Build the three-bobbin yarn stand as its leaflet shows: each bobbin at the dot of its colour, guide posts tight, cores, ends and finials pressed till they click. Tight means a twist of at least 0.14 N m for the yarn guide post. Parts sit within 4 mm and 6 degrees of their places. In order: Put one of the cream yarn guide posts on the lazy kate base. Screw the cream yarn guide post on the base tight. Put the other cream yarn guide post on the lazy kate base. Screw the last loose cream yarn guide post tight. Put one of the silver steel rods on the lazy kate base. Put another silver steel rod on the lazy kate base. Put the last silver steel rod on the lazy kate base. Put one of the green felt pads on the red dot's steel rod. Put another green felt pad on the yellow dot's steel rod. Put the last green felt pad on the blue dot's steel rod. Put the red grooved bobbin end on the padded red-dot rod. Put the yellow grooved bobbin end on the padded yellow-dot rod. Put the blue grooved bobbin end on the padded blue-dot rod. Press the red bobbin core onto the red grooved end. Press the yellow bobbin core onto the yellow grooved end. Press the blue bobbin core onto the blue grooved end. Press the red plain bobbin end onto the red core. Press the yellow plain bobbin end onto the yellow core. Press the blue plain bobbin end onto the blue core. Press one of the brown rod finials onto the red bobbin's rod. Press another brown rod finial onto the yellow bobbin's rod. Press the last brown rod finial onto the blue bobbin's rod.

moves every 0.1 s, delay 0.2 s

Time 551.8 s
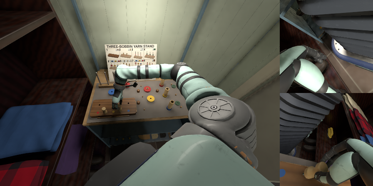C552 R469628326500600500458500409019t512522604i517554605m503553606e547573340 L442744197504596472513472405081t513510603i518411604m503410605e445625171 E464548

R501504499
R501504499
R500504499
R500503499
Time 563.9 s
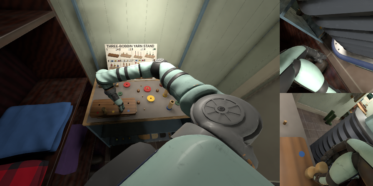C552 R470632325500600500561500421026t513520605i518558606m503558605e522569339 L442744197504596472513472405081t513510603i518411604m503410605e445624170 E464548

R501498500500506500500t500503499i500498499m500499499
R501499500500512500500t501513496i500492497m500498498
R501499499500521500500t502521493i499487495m501494497
R501498499500533500500t503524491i499484494m501492497e523500504
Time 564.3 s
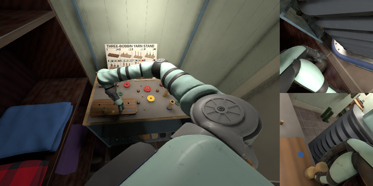C552 R470632325500600500548500412019t512523604i518554605m503555605e524569339 L443744197504596472513472405081t513510603i518411604m503410605e445624170 E464548

R501498499500543500500t504525490i499483494m501492497
R501498499500548500500t504525490m500491497
R500498499500549501500t504524491
R500498500500548501500t504523491i498484494
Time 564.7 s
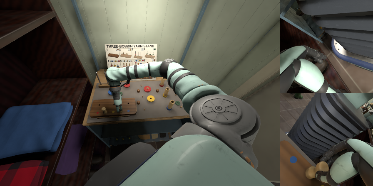C552 R470632325501600500494500400017t512525604i519554605m504555605e537570341 L442744197504596472513472405081t513510603i518411604m503410605e445624170 E464548

R501498500500548501500t503521493i498486495m500493498e539494498
R501499500500549501500t503518494i498487496
R501499500500549501500t503516495i499489496m501494498
R501499500500549500500t503514496i499489497m501495498
